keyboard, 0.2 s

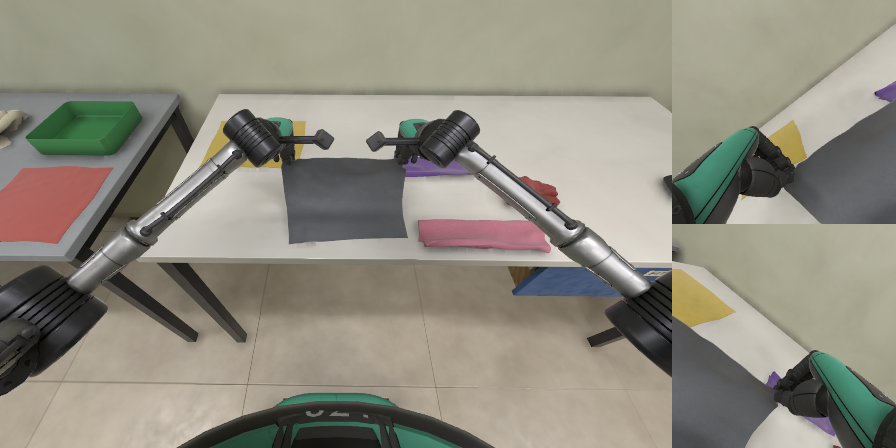R 147 404 494, 0 96 27, -1 -27 96, 0, tips 17 47 124, 23 54 127, 6 47 126, -12 46 122, -28 49 109. L -105 400 495, 0 96 27, 1 27 -96, 0, tips 15 -41 125, 22 -50 126, 5 -48 126, -12 -47 122, -27 -49 109. Base. Head 0 49. Camera 1359, 0 79 61, 100 0 0

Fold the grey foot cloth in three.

R> f10 w7 L> f10 w7
